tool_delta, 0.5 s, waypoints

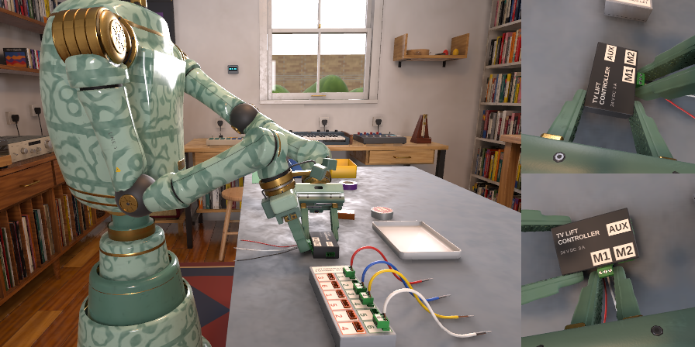R 83 291 661, 37 93 -2, -5 0 -100, 15. L 127 292 699, -3 70 -71, -100 0 4, 50. Camera 308, 0 21 98, 100 1 0

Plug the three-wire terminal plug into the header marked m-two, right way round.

R493500497500500500486 L500496501501500499490
